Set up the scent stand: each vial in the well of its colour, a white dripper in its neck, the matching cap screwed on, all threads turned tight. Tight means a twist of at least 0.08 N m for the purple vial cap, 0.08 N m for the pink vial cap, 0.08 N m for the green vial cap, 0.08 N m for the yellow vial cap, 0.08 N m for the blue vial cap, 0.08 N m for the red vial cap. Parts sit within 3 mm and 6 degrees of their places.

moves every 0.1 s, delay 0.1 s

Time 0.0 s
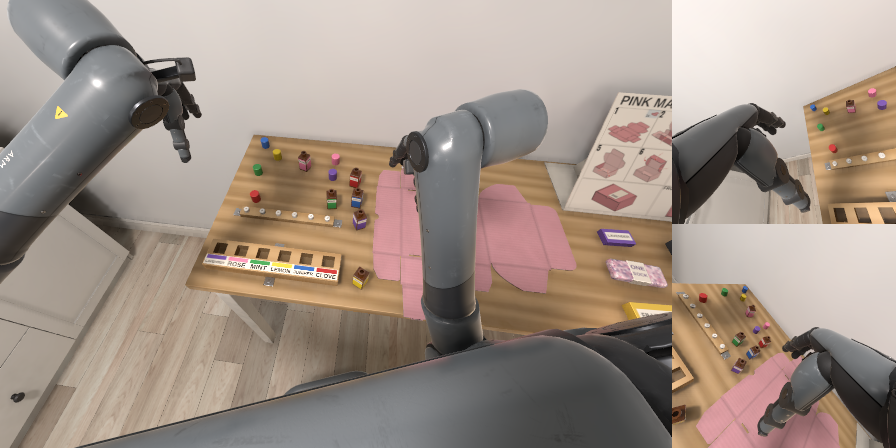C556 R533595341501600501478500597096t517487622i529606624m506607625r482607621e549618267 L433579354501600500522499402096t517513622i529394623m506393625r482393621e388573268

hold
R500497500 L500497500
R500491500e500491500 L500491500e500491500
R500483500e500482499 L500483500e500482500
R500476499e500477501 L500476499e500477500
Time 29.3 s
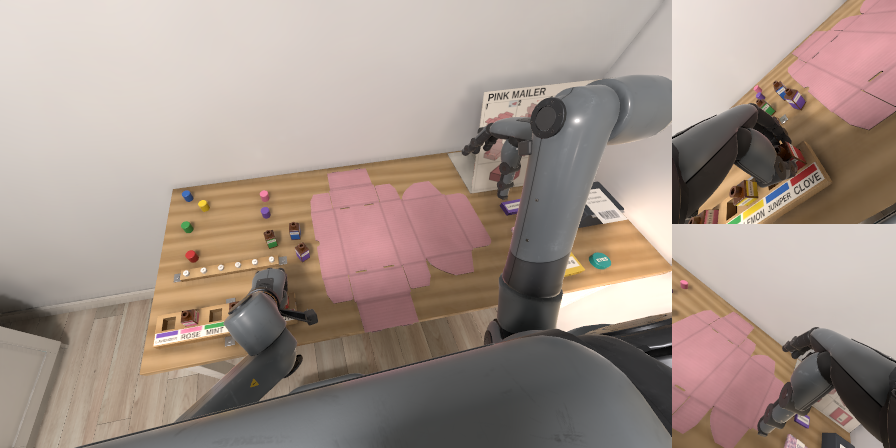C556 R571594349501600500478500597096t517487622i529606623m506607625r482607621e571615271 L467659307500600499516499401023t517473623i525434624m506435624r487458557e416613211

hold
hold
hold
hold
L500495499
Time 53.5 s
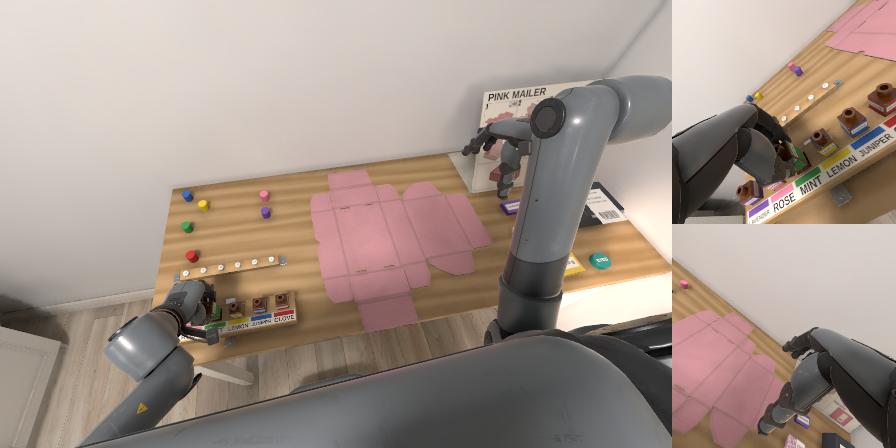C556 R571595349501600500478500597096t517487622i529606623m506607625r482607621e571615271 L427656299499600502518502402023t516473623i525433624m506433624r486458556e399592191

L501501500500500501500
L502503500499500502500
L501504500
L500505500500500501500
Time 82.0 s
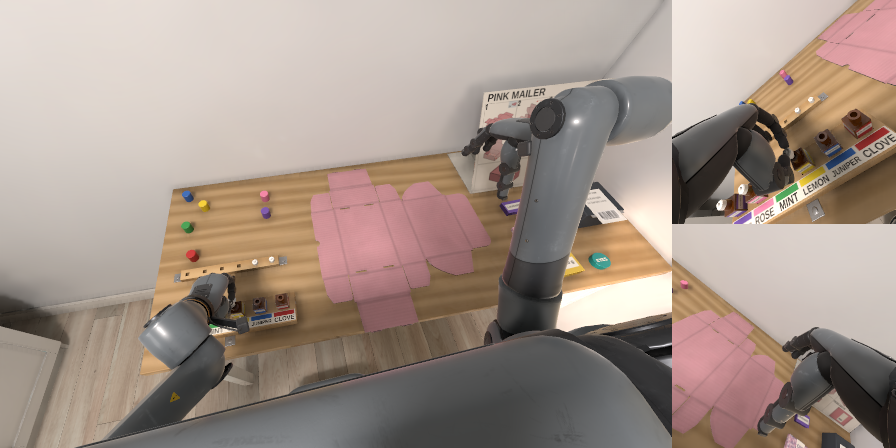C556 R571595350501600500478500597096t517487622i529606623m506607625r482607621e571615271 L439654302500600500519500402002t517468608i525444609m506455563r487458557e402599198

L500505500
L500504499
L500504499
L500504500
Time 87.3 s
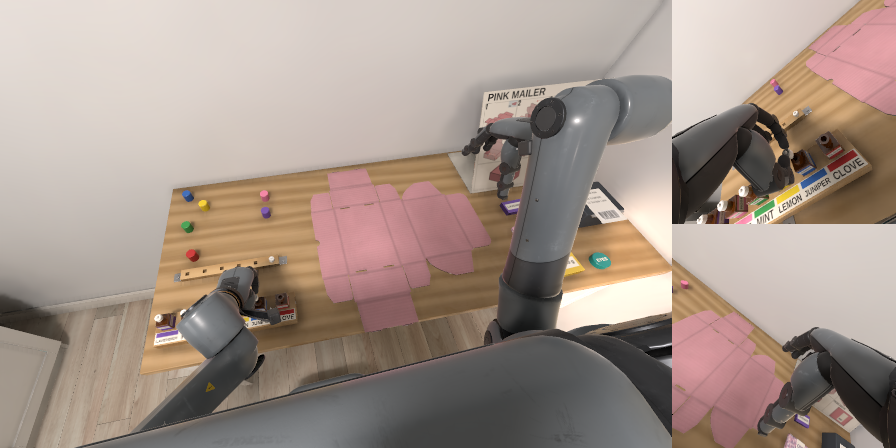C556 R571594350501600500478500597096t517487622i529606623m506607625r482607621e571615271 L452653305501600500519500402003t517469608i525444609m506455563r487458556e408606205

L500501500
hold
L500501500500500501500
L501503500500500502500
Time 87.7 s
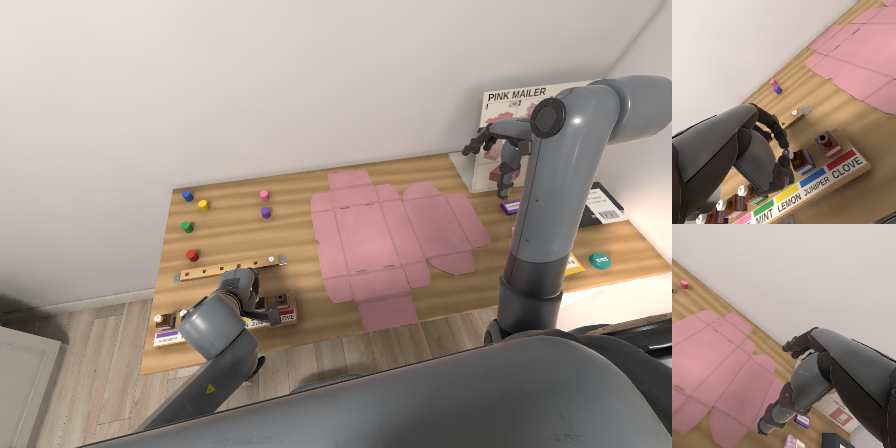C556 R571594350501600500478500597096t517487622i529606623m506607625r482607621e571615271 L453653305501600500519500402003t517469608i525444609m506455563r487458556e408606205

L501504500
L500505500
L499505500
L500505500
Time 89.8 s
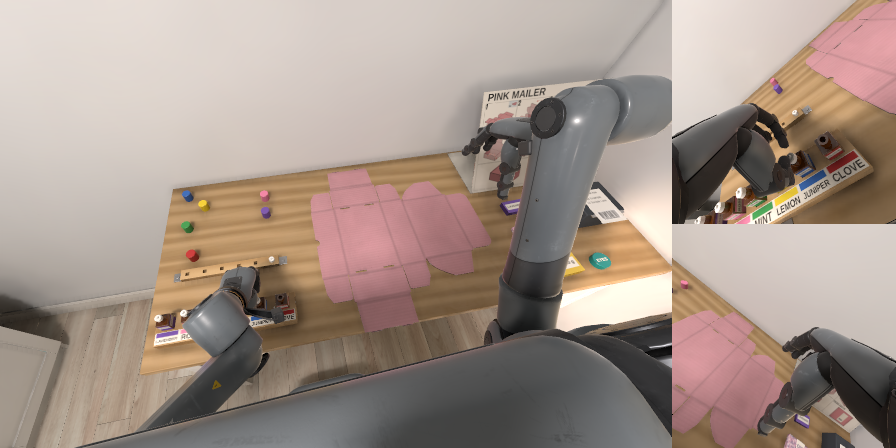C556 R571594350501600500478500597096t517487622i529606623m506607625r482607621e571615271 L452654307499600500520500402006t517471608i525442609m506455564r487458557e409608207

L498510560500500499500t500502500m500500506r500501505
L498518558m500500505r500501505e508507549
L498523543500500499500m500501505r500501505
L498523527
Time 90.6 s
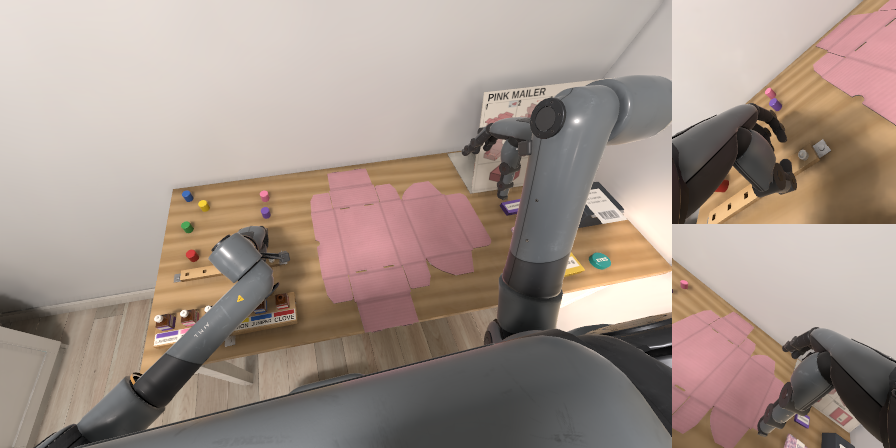C556 R571594349501600500478500597096t517487622i529606623m506607625r482607621e571615271 L451663338500600499519499402014t517475608i526433609m506457575r487460567e414613234

L504507501
L508514502t500497500i499503500
L508518501t500495500i499505500
L505516500i499505500
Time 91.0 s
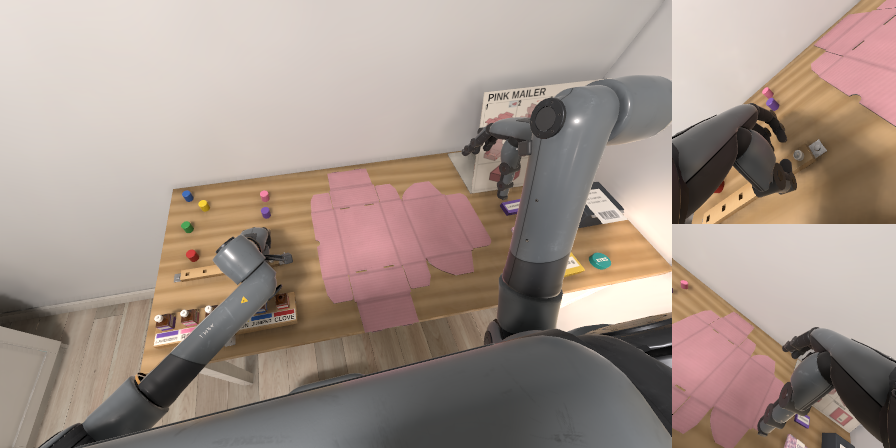C556 R571594349501600500478500597096t517487622i529606623m506607625r482607621e571615271 L453666338500600499519499402013t517475608i526433609m506457575r487460567e416614234

L502510500i499505500
Li499505500
Lt500499500i499505500
Lt500498500i499506500
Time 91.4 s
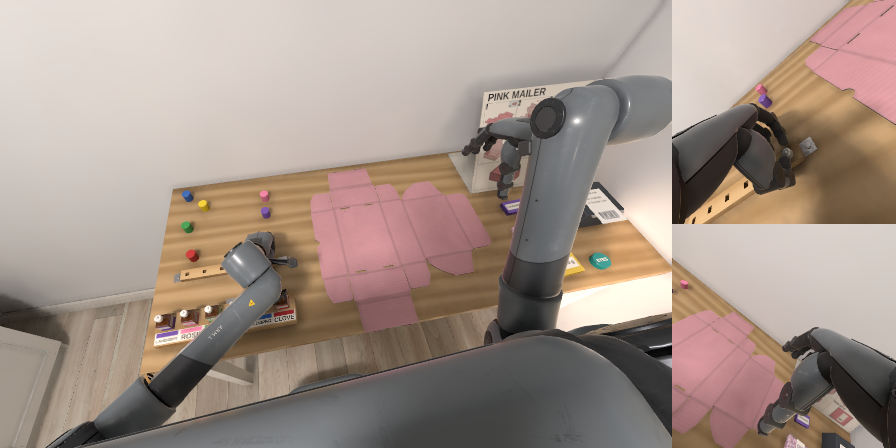C556 R571594349501600500478500597096t517487622i529606623m506607625r482607621e571615271 L454671338500600499519499402005t517470608i525440609m506457575r487460567e417614234

Lt500497500i499506500
Lt500496499i499506499
Lt501499498i500502498
Lt501496497i500503497m500500498r500500498
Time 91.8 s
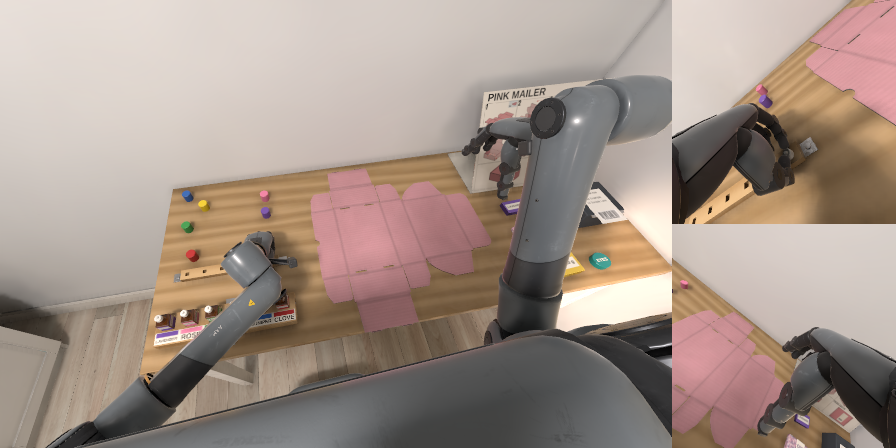C556 R571594350501600500478500597096t517487622i529606623m506607625r482607621e571615271 L454671338500600500519500402002t517469609i525445610m506457575r487460567e417614234

Lm500500497r500500497
Lt501493498i500505497
Lm500500497r500500497
Lt501494498m500500497r500500497
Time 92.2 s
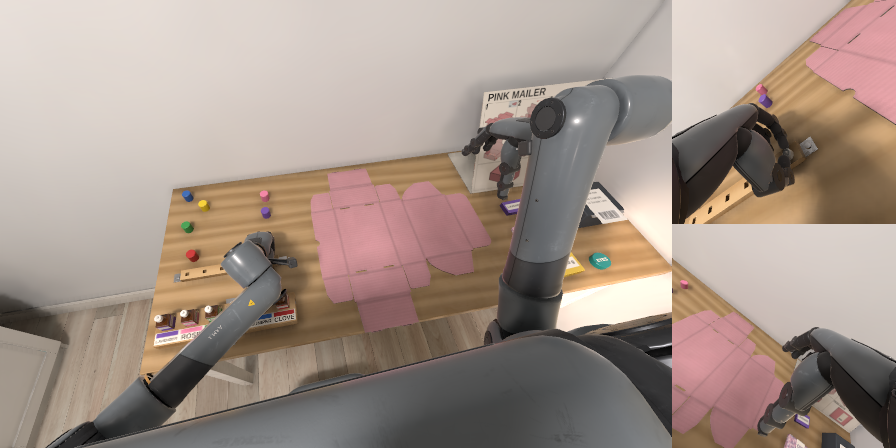C556 R571594349501600500478500597096t517487622i529606623m506607625r482607621e571615271 L454671338500600500519499402002t517469608i525445609m506457572r487460564e417614234

L500500500m500500497
L500496500m500500497r500500497
L500489499
L501479497m500500497r500500497
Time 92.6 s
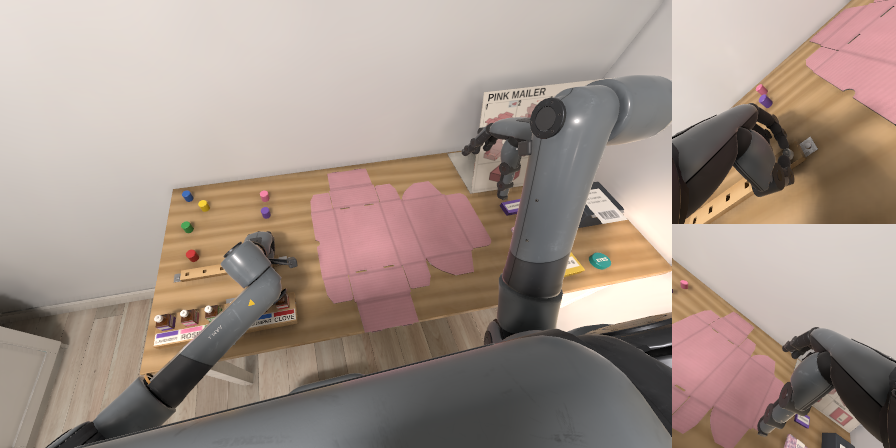C556 R571594349501600500478500597096t517487622i529606623m506607625r482607621e571615271 L454670338500600499519499402002t517469608i525445609m506456569r487460561e417614234

L503471492
L509465476m500500497r500499498e493498485
L516465459e494499474
L520474447e498499465
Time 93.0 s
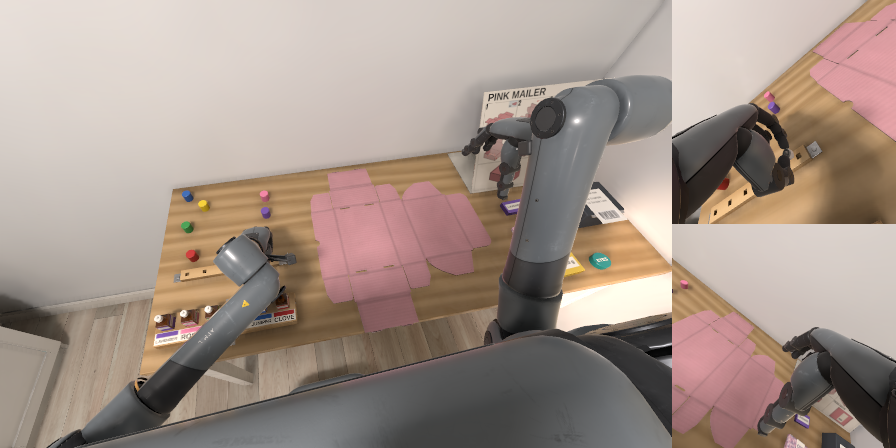C556 R571595349501600500478500597096t517487622i529606623m506607625r482607621e571615271 L456659333500600500519500402002t517469608i525445609m506456566r487460558e415614231

L521485444m500499499r500499499e501498460
L517498454e502497466
L512507467e502497475
L507507483e501498487
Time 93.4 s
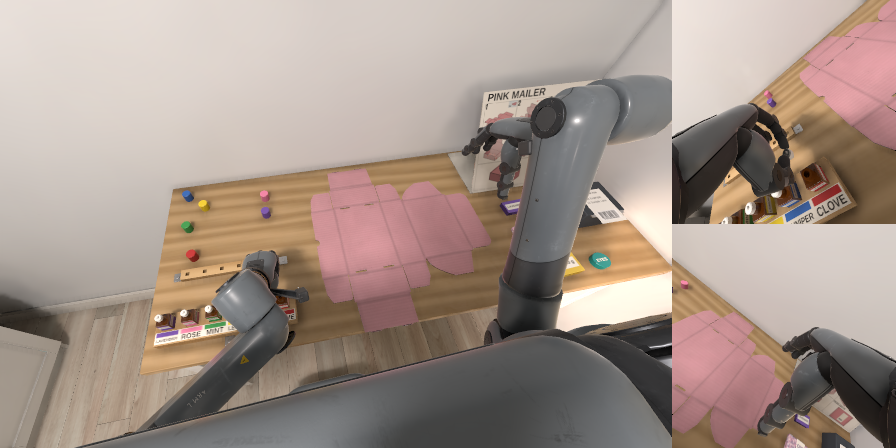C556 R571594350501600500478500597096t517487622i529606623m506607625r482607621e571615271 L464651312500600500519500402002t517469608i525445609m506456564r487458557e415613216

hold
L500501500
hold
hold
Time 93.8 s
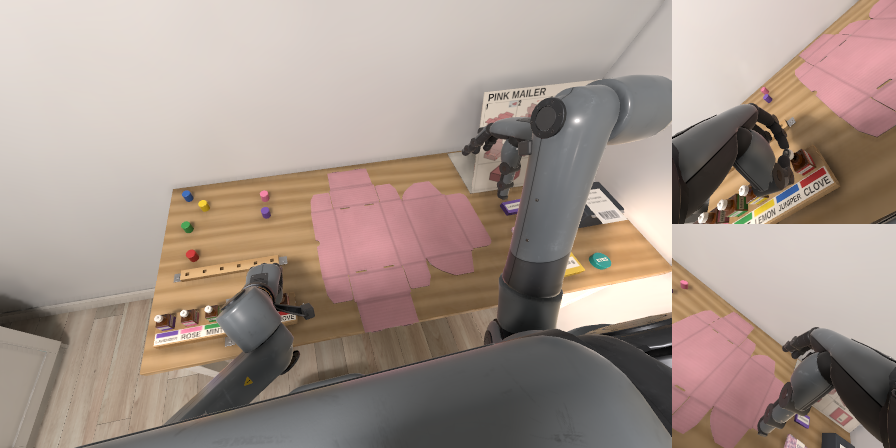C556 R571594349501600500478500597096t517487622i529606623m506607625r482607621e571615271 L466653307500600500519500402003t517469608i525445609m506455564r487458557e415612212

L500501500
L500503501500500501500
L500504501
L500505500
L501505499
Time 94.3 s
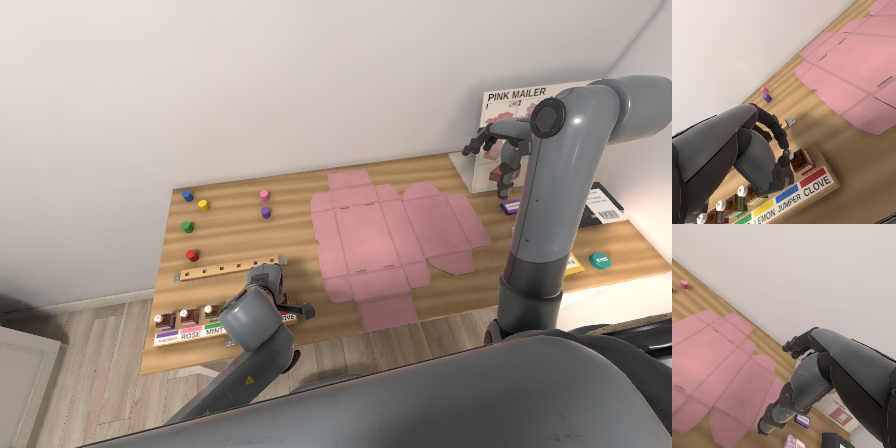C556 R571594349501600500478500597096t517487622i529606623m506607625r482607621e571615271 L466654308499600500519500402003t517469608i525445609m506455564r487458557e415613212

L500505499
L500504500
L500504500
hold
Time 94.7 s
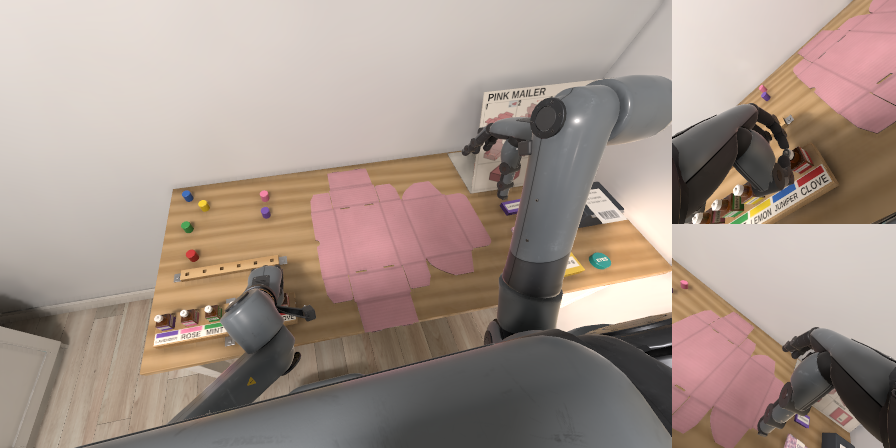C556 R571594350501600500478500597096t517487622i529606623m506607625r482607621e571615271 L466656308499600499519500402003t517469608i525445609m506455564r487458557e416613212

hold
hold
Lt501497499i500503499r500499500
Lt501500500i500501500r500499500
Lt500501500i500499500r500501500
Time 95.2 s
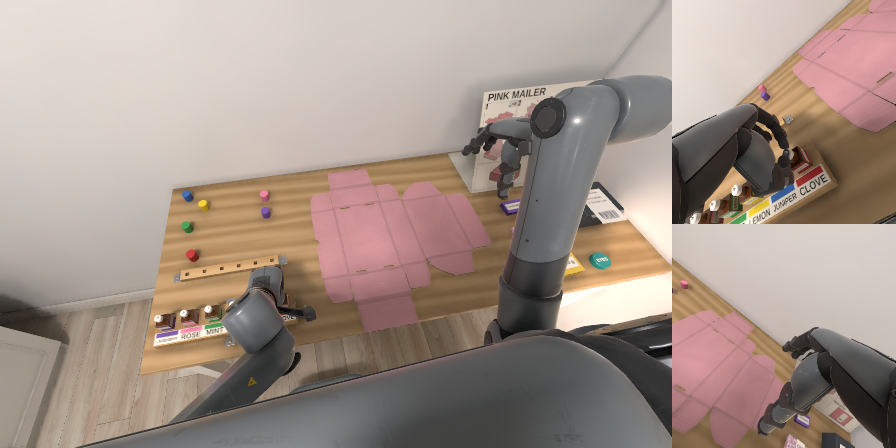C556 R571594349501600500478500597096t517487622i529606623m506607625r482607621e571615271 L466657308499600500519500402003t517469608i525445609m506455564r487458557e416613212

L500499500t500502500i500498500r500501500
L500493500t499503500i500497500
L500485500t500505500i501492500m500501503r500500502
L500480500t500507501i501490500m500500506r500501505
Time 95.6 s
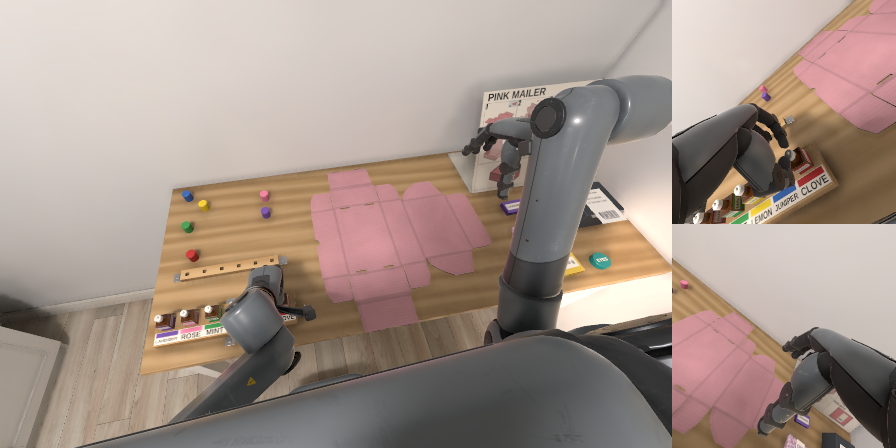C556 R571594349501600500478500597096t517487622i529606623m506607625r482607621e571615271 L466655308500600500519500402006t517471608i525442609m506455564r487459557e416613212

L500478500t501503500m500501507r500500506
L500485500m500500506r500501506
Lm500500505r500501505
Lm500500504
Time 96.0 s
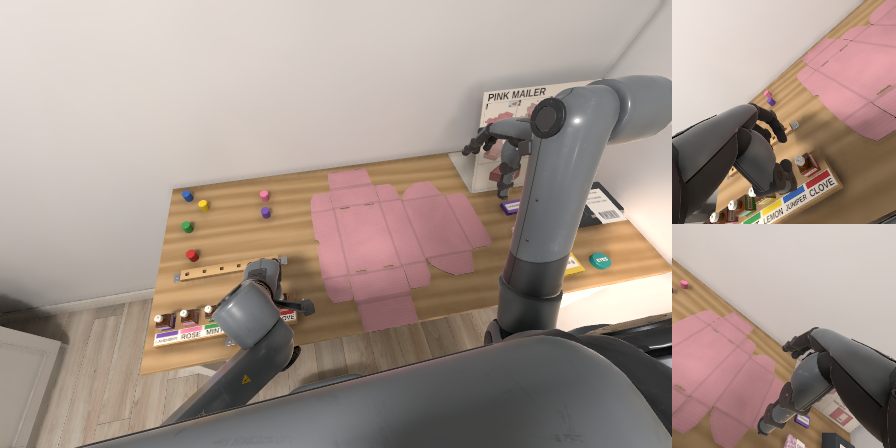C556 R571594349501600500478500597096t517487622i529606623m506607625r482607621e571615271 L466647308500600500519500402014t517475608i526433609m506456571r487459564e416613213

Lr500500502
hold
Lt500502503i500496505
Lt499512512i501484514
Lt500523515i503470515
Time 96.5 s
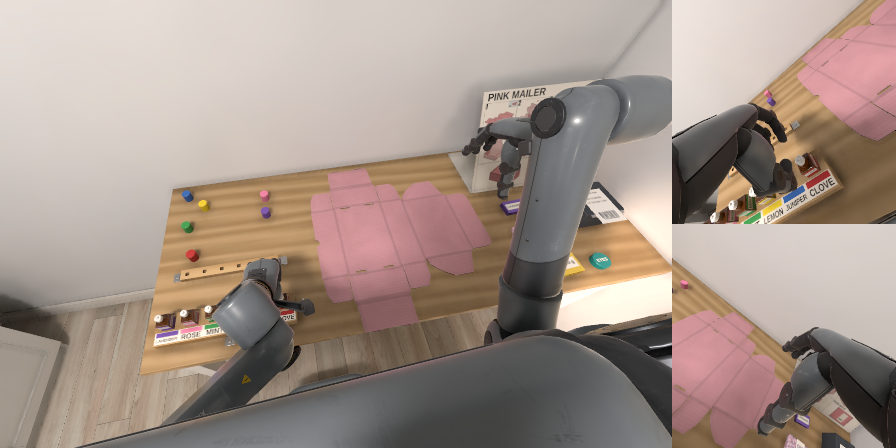C556 R571594349501600500478500597096t517487622i529606623m506607625r482607621e571615271 L466648308499600500519500402015t517475608i526432610m506457575r487460566e416613213

Lt500530511i502470509
Lt500527504i502478501
hold
Lt500507499
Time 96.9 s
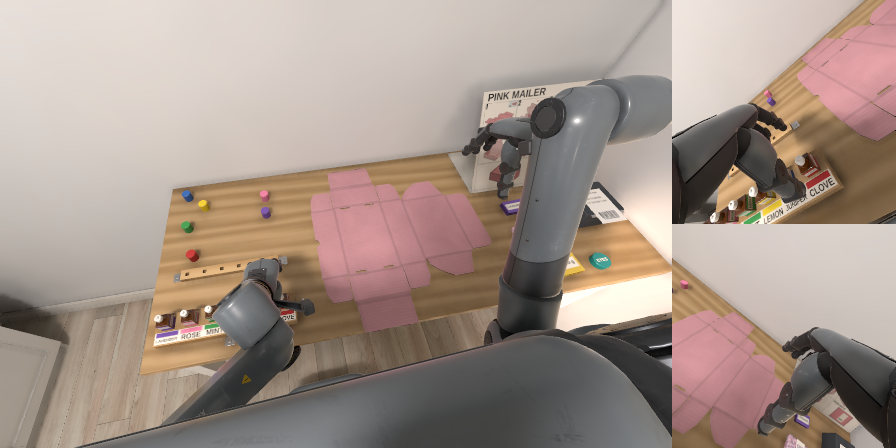C556 R571594349501600500478500597096t517487622i529606623m506607625r482607621e571615271 L466648308499600500519500402061t517505623i529398625m506457575r487460566e416613213

Lt500503499
hold
L500500501t500498501i500501501
L496498510t500492502i499507501
L491496523t500487502i499511501e498502520
L486496538499499499500t500489501i498514501e498503532
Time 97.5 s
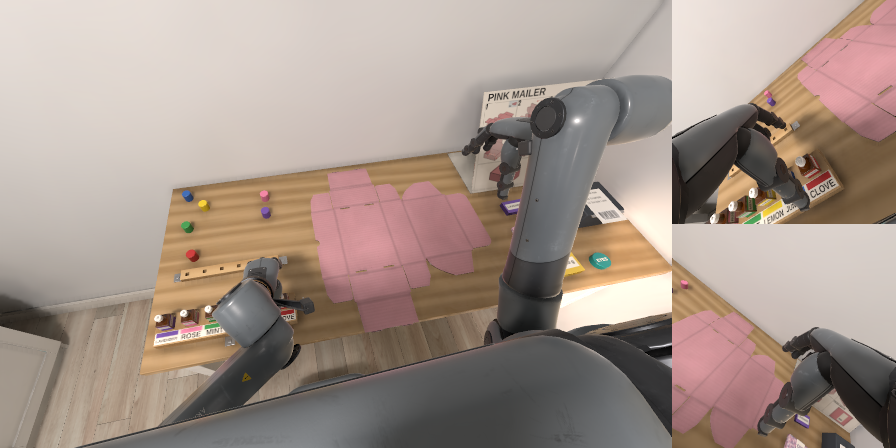C556 R571594350501600500478500597096t517487622i529606623m506607625r482607621e571615271 L465647309499600500519500402067t517510623i529397624m506457575r487460566e416613214

L481497549498499499500t500488500i499512500
L479499554498499499500t500490500i499511500
L479501556498499500500t500490500i499511500
L479503556498499500500t500489500i499512500
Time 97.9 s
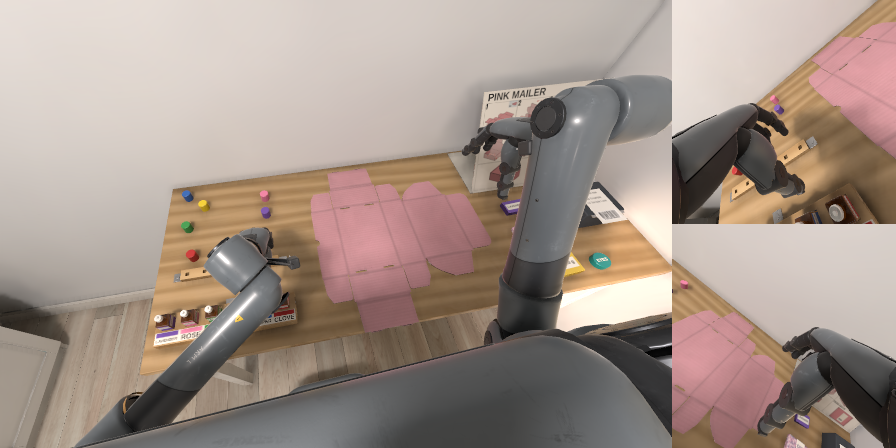C556 R571594349501600500478500597096t517487622i529606623m506607625r482607621e571615271 L458646328501600497520497402044t517495624i527413625m506457575r487460566e416614230

L479504556498498499500t500490500i499511500
L479508555498498499500t500491500i499505500e501489544
L479511555498499499500t500503500
L479516553499499499500t500500499i499506499m500500499r500500499
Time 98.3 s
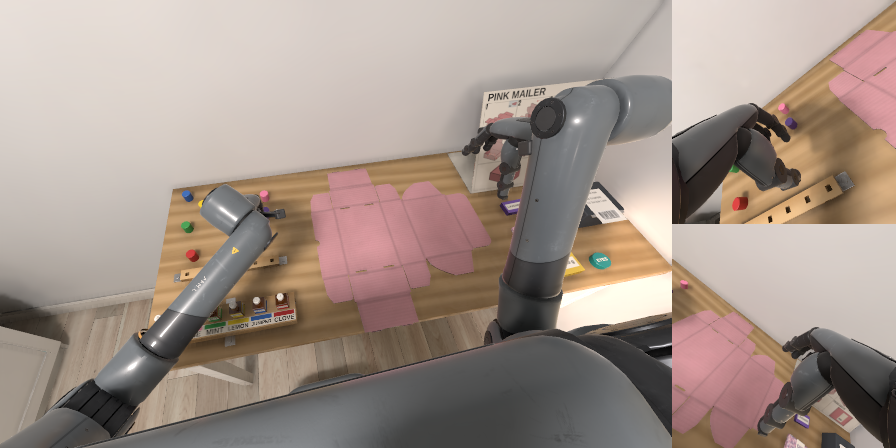C556 R571594349501600500478500597096t517487622i529606623m506607625r482607621e571615271 L449649352502600493522493403026t517484624i526426625m506457575r487460566e417611250

L481520550499499499500t500500499i500502500m500500501r500500501
L484522539t500496500
L489521527500499500500t500499500i500499500m500500501r500500501
L494514514t500496500i500504499m500500499r500500499
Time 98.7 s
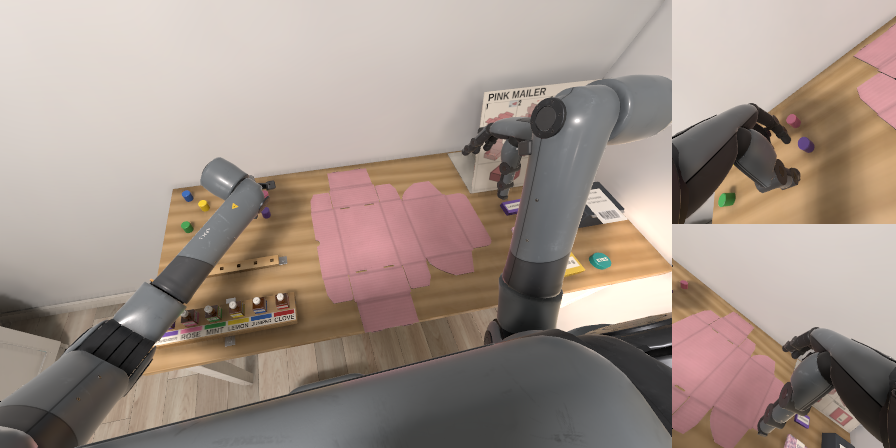C556 R571594349501600500478500597096t517487622i529606623m506607625r482607621e571615271 L441656373504599490523489403024t517483623i526429625m506457575r487460567e421604267

L498506504501500501500t500499500i500499500m500500499r500500499
Lt500498500i500501500
L500501499t500498500i500498500
Li500499500m500500501r500500501
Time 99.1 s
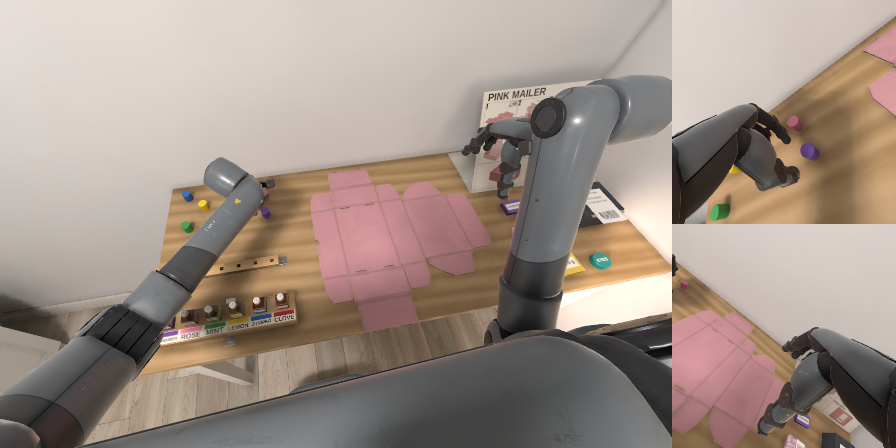C556 R571594349501600500478500597096t517487622i529606623m506607625r482607621e571615271 L439660377503599490524490403022t517481623i526429625m506457574r487460566e423603270

Lt500499500
hold
L505506501
L512513502t500499500i500501500
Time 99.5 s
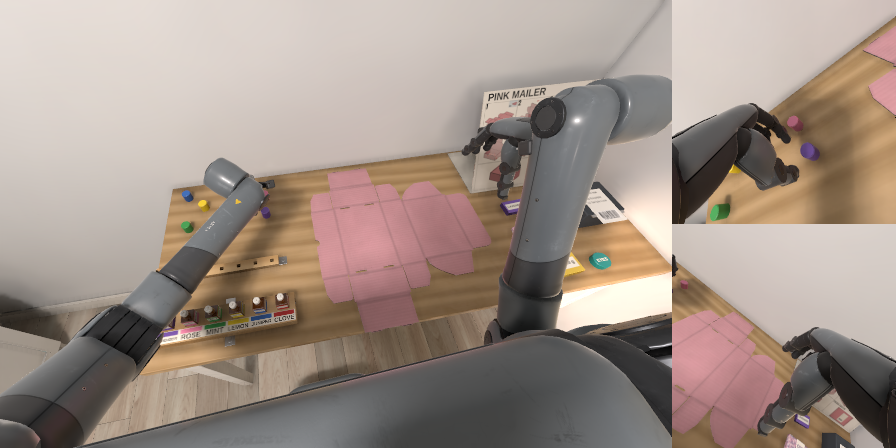C556 R571594349501600500478500597096t517487622i529606623m506607625r482607621e571615271 L439660377503599490524490403021t517480623i526428625m506457575r487460567e423603270

L513518503t500495500i500504500
L509519502
L506513501i500504500
Lt500496500i500504500
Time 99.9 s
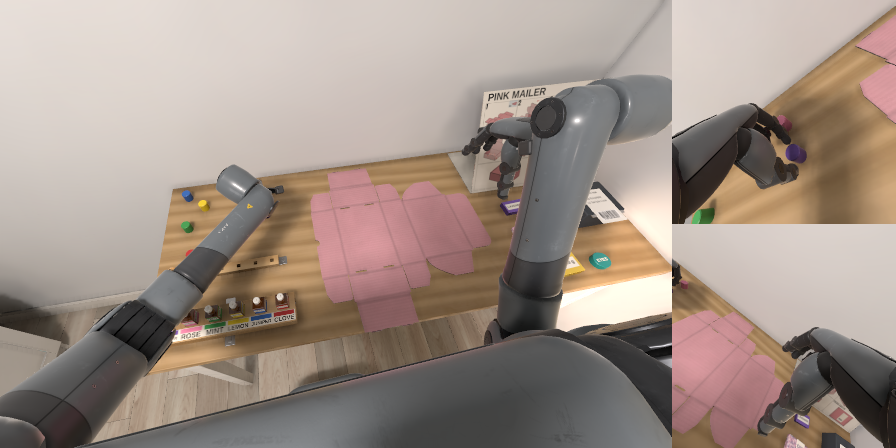C556 R571594349501600500478500597096t517487622i529606623m506607625r482607621e571615271 L444667378503599490524490403016t517476623i526431625m506457575r487460567e427603272

L500500500t500496500i500504500
Li500504500
Lt500499500i500502500
Lt501493498i500508498m500500498r500500498
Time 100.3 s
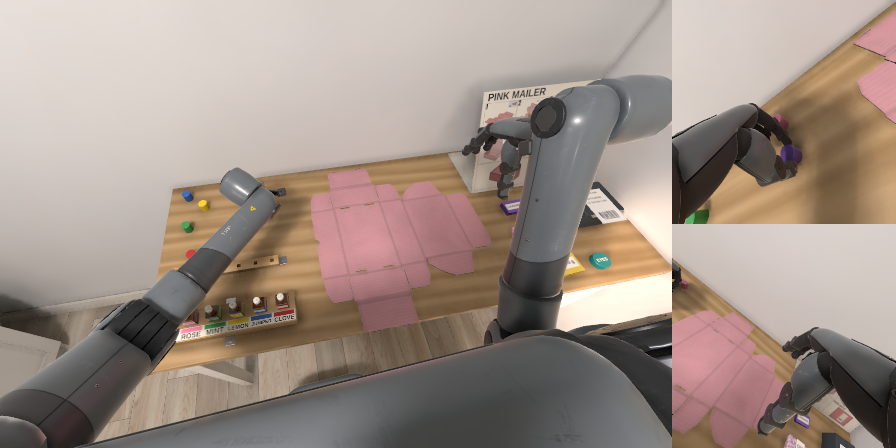C556 R571594350501600500478500597096t517487622i529606623m506607625r482607621e571615271 L444668378503599490524490403012t517473624i525434625m506457575r487460567e428603272

Lt502486496i499514495m500500497r500500497
Lt502482495i499517494
L500499500t502482495i499518494m500500497r500500497
L499490499500499500500m500500497r500500497
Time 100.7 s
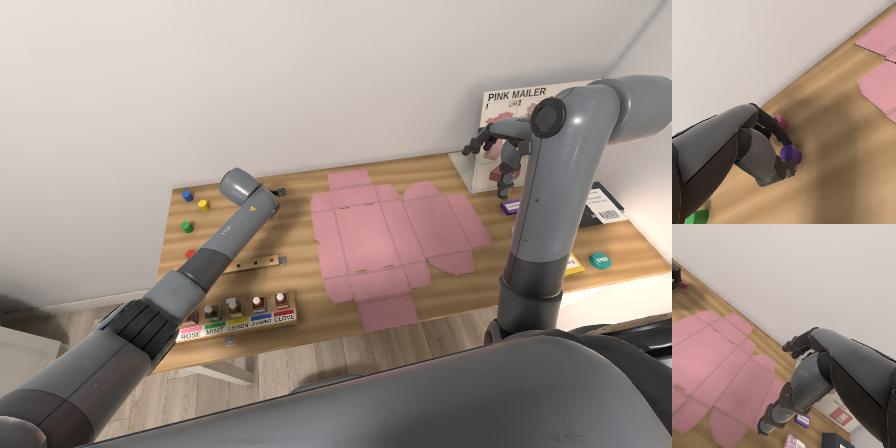C556 R571594349501600500478500597096t517487622i529606623m506607625r482607621e571615271 L444668378503599490524490403009t516472623i525436625m506456573r487460565e428603272

L498479497500497500500t504483495m500500497r500500497
L493470485500493500500m500500497r500500497
L485465470500488500500e480511473
L477469457500483500500t505483495m500500497r500500497e479514463
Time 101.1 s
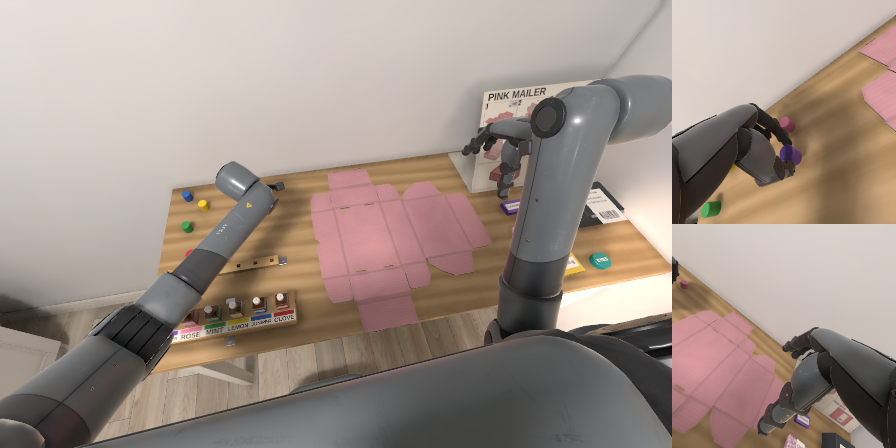C556 R571594349501600500478500597096t517487622i529606623m506607625r482607621e571615271 L443660375503599491529490405008t515471623i525436625m506456569r487460561e425605269

L473475449500479500500
L471482446500477500500m500500497r500499498
L471487445500475501500
L472490445499473501500
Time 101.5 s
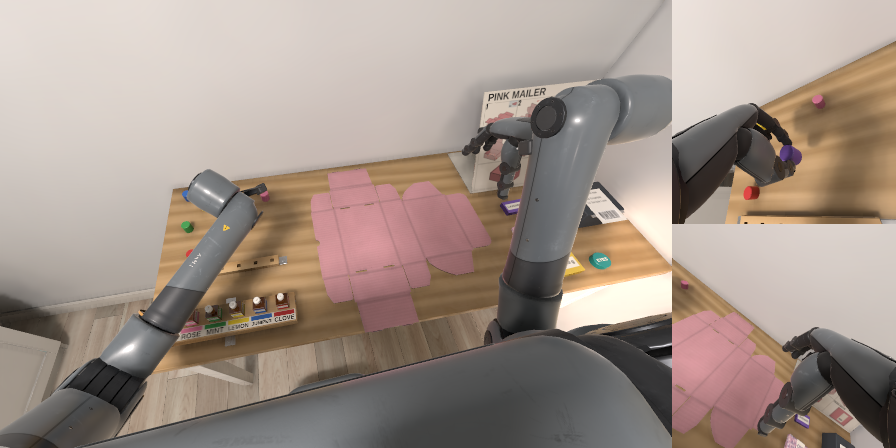C556 R571594350501600500478500597096t517487622i529606623m506607625r482607621e571615271 L433649355506600493555491417008t515471623i525436625m506456566r487460558e418611251

L471492445499472501500t505483495m500499498r500499499
L470494444499472501500
L470496444499473501500e503504459
L471497444500474500500e504501459
